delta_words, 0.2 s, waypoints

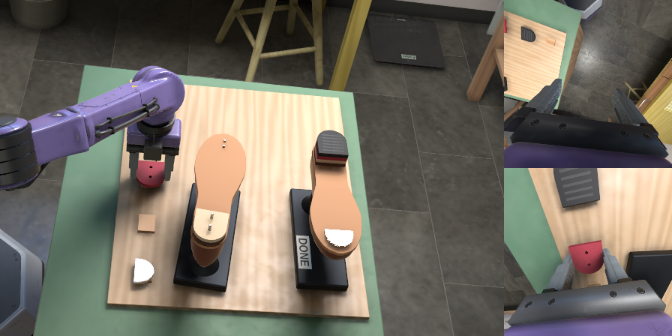R -19 1209 1062, 0 100 0, 100 0 3, 53. L -8 896 1479, 0 100 0, -16 0 99, 94. Base. Camera 1250, 11 74 67, 99 -14 0

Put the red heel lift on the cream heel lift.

R right 2 up 46 near 5 cw 1 close 12 L right 0 B500500500
